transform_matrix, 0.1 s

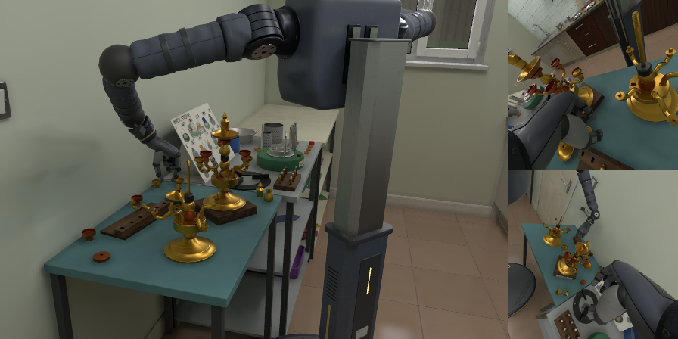R 373 -177 489, 0 0 -100, 28 96 0, 25, tips 15 19 124, 15 74 125, 6 44 74, -10 40 66, -21 40 59. L 375 349 180, -1 5 -100, 29 96 5, 9, tips 15 -29 124, 15 -64 125, 7 -43 74, -10 -40 66, -22 -39 60. Base. Camera -824 814 656, 79 -52 -33, -54 -84 3
right matrix: -0.959 0.282 -0.001 0.373 0.282 0.959 -0.001 -0.177 0.001 -0.001 -1.000 0.489; gripper: 0.025; thumb: 0.015 0.019 0.124; index: 0.015 0.074 0.125; middle: 0.006 0.044 0.074; ring: -0.010 0.040 0.066; little: -0.021 0.040 0.059
left matrix: -0.958 0.287 -0.011 0.375 0.286 0.957 0.053 0.349 0.026 0.048 -0.999 0.180; gripper: 0.009; thumb: 0.015 -0.029 0.124; index: 0.015 -0.064 0.125; middle: 0.007 -0.043 0.074; ring: -0.010 -0.040 0.066; little: -0.022 -0.039 0.060
base: 0.000 0.000 0.000

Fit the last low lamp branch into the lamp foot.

right matrix: -0.959 0.282 -0.002 0.373 0.282 0.959 -0.001 -0.177 0.001 -0.001 -1.000 0.489; gripper: 0.024; middle: 0.006 0.043 0.073; little: -0.021 0.040 0.060
left matrix: -0.992 0.124 -0.019 0.398 0.123 0.991 0.054 0.357 0.025 0.051 -0.998 0.167; gripper: 0.010; thumb: 0.015 -0.030 0.124; middle: 0.006 -0.044 0.074; little: -0.021 -0.039 0.060
